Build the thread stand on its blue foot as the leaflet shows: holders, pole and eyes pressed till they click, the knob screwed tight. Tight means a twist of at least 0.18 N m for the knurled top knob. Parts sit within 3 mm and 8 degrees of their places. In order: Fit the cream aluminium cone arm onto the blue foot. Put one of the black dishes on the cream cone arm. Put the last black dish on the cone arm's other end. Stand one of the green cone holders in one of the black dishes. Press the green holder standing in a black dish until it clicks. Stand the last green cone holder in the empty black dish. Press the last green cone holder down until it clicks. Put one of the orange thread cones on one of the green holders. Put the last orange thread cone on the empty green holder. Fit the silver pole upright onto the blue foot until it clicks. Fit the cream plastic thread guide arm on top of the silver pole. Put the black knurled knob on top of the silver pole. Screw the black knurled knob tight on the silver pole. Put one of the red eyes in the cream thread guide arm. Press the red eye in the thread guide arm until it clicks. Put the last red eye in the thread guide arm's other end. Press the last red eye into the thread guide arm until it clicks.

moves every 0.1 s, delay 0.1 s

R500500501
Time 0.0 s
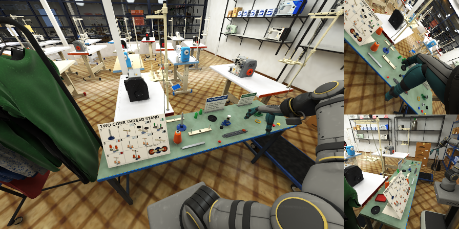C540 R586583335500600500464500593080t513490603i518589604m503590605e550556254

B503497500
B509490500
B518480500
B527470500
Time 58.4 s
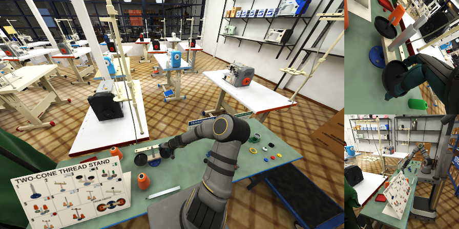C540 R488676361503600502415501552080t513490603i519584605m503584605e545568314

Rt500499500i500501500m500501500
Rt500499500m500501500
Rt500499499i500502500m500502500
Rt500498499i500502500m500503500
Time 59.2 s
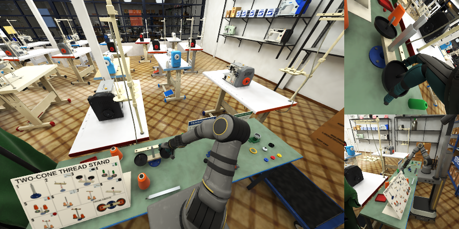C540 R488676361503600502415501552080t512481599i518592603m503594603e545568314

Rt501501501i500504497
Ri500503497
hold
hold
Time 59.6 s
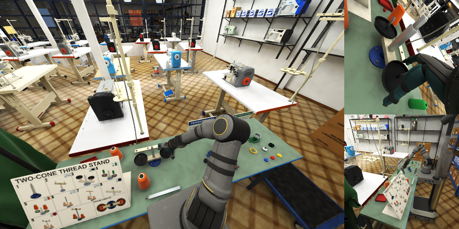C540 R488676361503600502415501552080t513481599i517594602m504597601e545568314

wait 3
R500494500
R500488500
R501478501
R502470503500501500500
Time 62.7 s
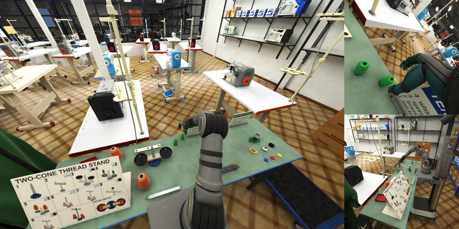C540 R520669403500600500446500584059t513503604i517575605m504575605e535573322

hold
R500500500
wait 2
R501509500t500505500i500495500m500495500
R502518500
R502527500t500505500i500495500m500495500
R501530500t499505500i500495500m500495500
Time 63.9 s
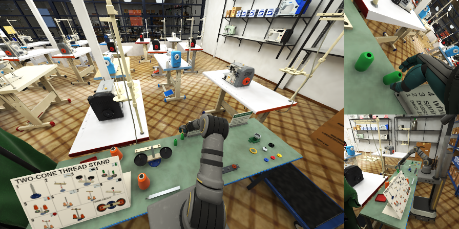C540 R521680403500600500446500584041t512512604i517566605m504566605e539580326

Rt500504500i500495500m500495500
Rt500504500i500495500m500495500
Rt500504500i500495500m500495500
Rt500504500i500495500m500495500
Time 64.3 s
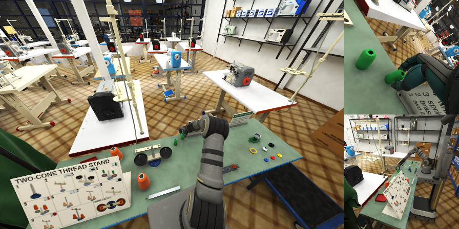C540 R521681403500600500446500584031t513516604i517560605m504560605e539580326

Rt500504500i500495500m500495500
Rt500504500i500495500m500495500
Rt500505500i500494500m500495500
Rt500499500i500499500m500495500
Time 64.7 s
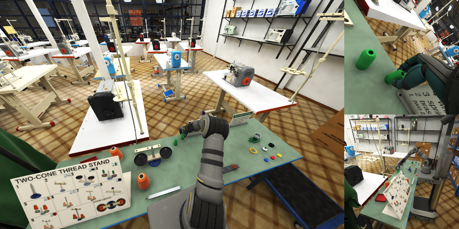C540 R521681403500600500446500584022t513519605i517555606m504554605e539580326

Rt500502499i500497499m500499499
Rt501511498i500493498m500498499
Rt502520495i500488496m500497498
Rt502525492i499485494m500494497
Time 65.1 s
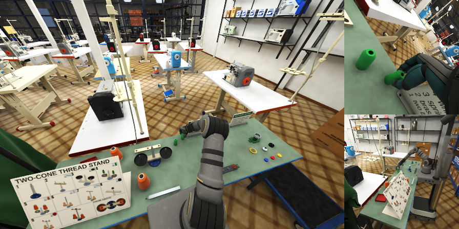C540 R521681403500600500446500584020t513520605i518554606m504552605e539580326

hold
Ri499484494m500493497
Rt503522493
R500498500
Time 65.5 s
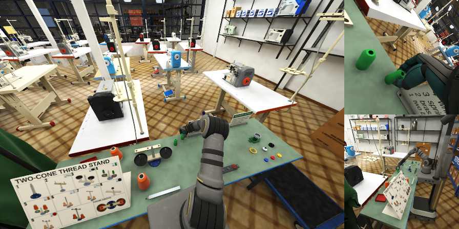C540 R521681403500600500446500584018t512522604i517554605m503552605e539580326

R500490500
R499479498
R494464492500497500500e487475484
R489451485500493500500e484466477
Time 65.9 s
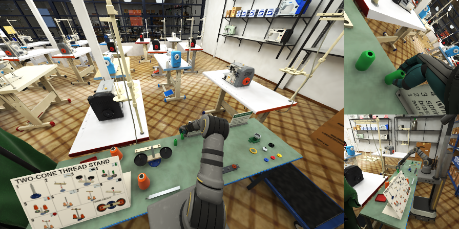C540 R521678403500600500446500584018t512522604i518554605m503552605e538577324

R483442478500490500500
R479436473500488500500
R476435469500486500500
R473438465500485500500
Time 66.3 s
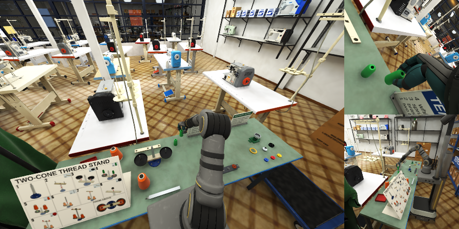C540 R515660397500600501437500578018t512522604i518554605m503552605e533564314

R468451458499486500500
R462466450499487500500
R457481444499487500500
R454492441499486500500
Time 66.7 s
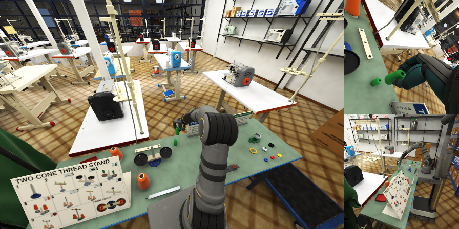C540 R505645384500600501427500568018t512522604i518554605m503552605e529555300

R455500442499486500500
R459506446499486500500
R469514459499488500500
R481520474500491500500
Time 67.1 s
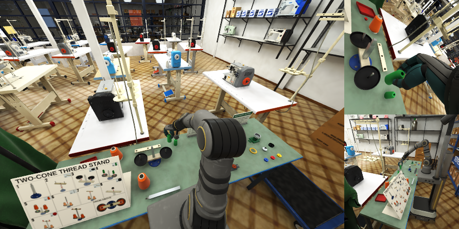C540 R492645366500600500418500557018t512522604i518554605m503552605e526551291

R491518487
hold
R499505498499499501500
R500501500
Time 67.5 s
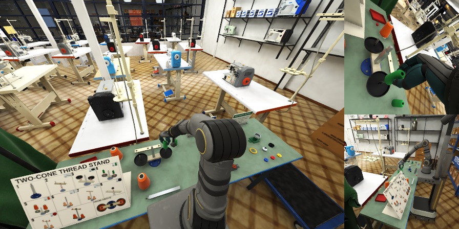C540 R488650361500600500414500551018t512522604i518554605m503552605e526552293

hold
R500500501500500500500
hold
hold
hold
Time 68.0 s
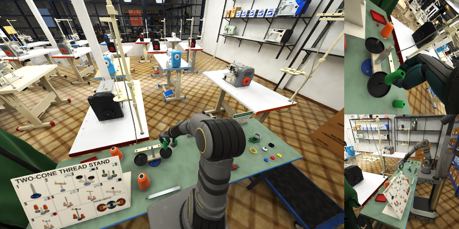C540 R488650361500600500414500551018t512522604i518554605m503552605e526552293

R501499501
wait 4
R501501501
R502503501498500501500
R502505502
R502506502498500501500
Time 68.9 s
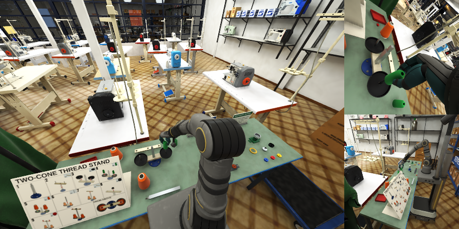C540 R489651361499600499414500551018t512522604i518554605m503552605e526552294

R501507501
R500508500
R500508500
R500508500t504523492i499483494m501494498
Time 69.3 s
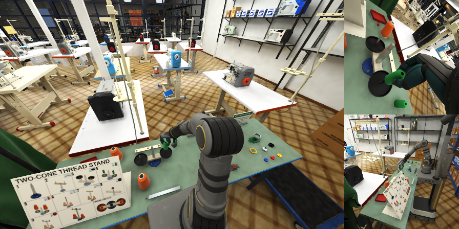C540 R489653361499600498414500551018t512522604i518554605m503552605e526553296

R501508500
R501508500
R501507499
R500507499
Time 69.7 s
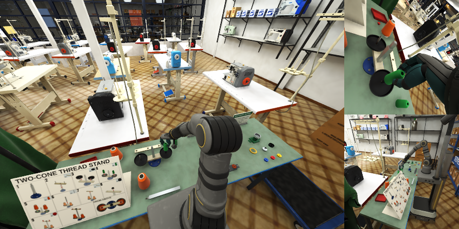C540 R489656361499600498414500551018t513522604i518554606m504552605e527554298

R500507499
R500508500
R501508500
R501508500
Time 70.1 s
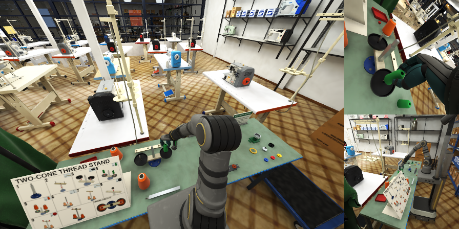C540 R489658361499600498414500551018t513522604i518554606m504552605e527554299

R501508500
R500508500
R500508500
R499509500
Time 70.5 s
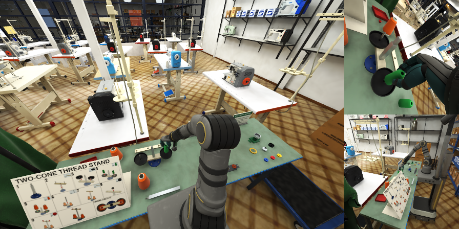C540 R489660361499600498414500551018t513521604i518553606m504552605e527555301

R499499500
hold
hold
hold
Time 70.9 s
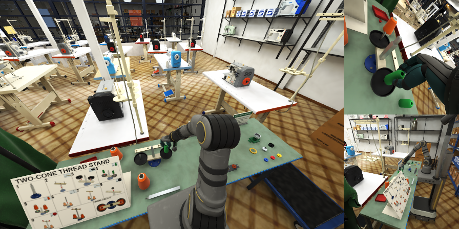C540 R489660361499600498414500551018t513521604i518553605m504551605e528555301

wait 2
R499500500t502515496i499490497m500497499
Rt500502500i500498500m500499500
Rt500499500i500501500m500501500
Rt500499500i500501500m500502500
Rt500499500i500502500m500502500
Rt500498500i500503500m500503500
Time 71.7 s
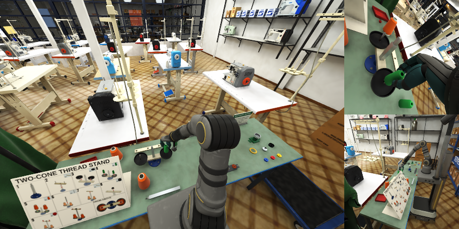C540 R489660361499600498414500551023t512518605i518554606m504553605e527555301

Rt501494500i500509500m500509500
Ri500509499m500510500
Rt500497500
Rt500500499i499503500
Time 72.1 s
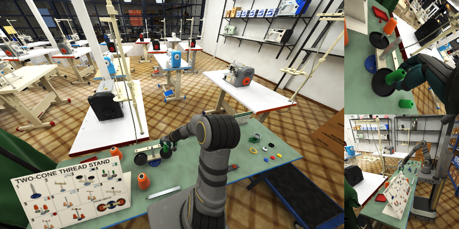C540 R489660361499600498414500551036t513513605i518563605m504562605e528555301

Rt500501500m499501500
hold
R501498500
R501494500
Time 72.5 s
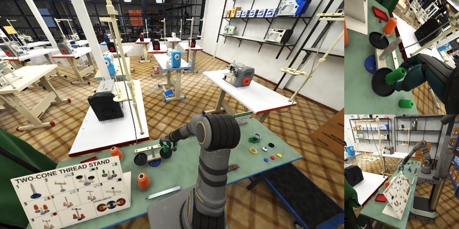C540 R489660361499600498414500551037t513514605i517565606m503564605e528555300

R500487500
R500478500
R500473500
R500476501
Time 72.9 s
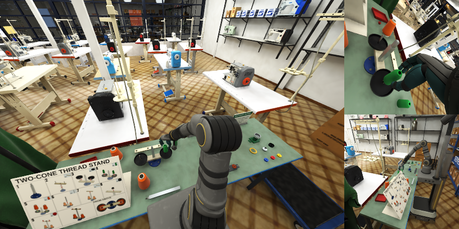C540 R489655361499600498414500551037t513514605i517565606m503564605e527553296

R500483501
R500490501
hold
hold
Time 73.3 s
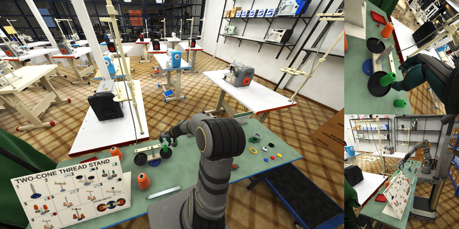C540 R489650361499600498414500551037t513514605i517565606m503564605e526552293

hold
hold
R500500500500497500500t500505500i500494500m500496500
R500500500500494500500m500495500
R499500500500492500500t500505500i500494500m500495500
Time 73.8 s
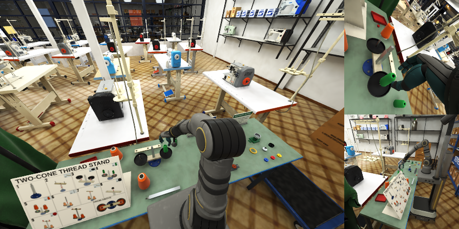C540 R489650361499600498413500549031t513517605i517560606m503561605e526552294

R499500500500492500500t500505500i500493500m500495500
R498500500501491500500t500505500i500493500m500495500
R498500499501491500500t500505500i500493500m500495500
R498500499501491500500t500505500i500493500m500495500
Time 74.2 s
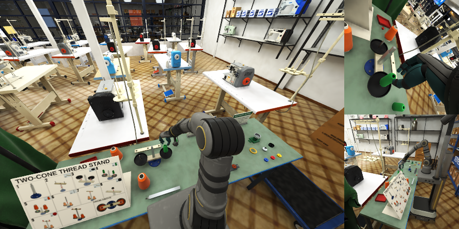C540 R488650361499600499409500541019t513522605i517553606m503555605e526553295

R499500499500491500500t500505500i500494500m500495500
R499500500500491500500t500505500i500496499m500495500
R499500500500491500500t500505500m500495500
R499500500501491500500t500502500m500499500
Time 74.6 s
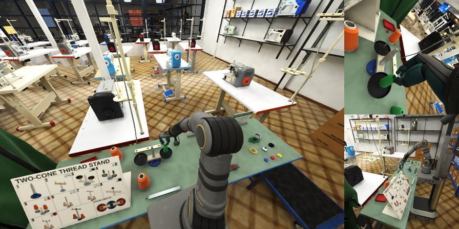C540 R488650360499600499405500532007t513528605i517547605m503549605e527553297

R499501500501491499500t500505498i500497499m500499499
R501503501t499503500i500500501m500499500
R503507502t500505498i500498499m500498499
R504510502t501510497i500495498m500496499
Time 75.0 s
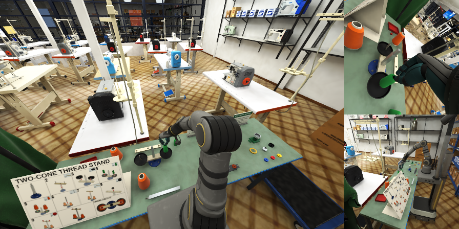C540 R488651360500600500403500524002t513532604i517546605m503548605e527554298

R504512502t500499500i500501500m500499500
R503514501
R502515501
R501516500t501499501
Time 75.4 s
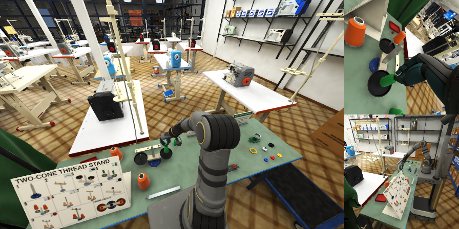C540 R489654361500600500403500524002t512531604i517546605m503546605e527555301

R500517500
R500516500
R499519500
R499521501
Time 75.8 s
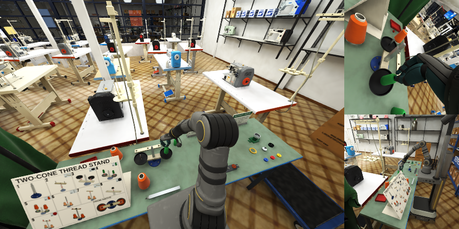C540 R489658361501600500403500524002t511532604i517547605m503546605e528557304

R499519500
hold
R499510499t503500500
Rt503500501
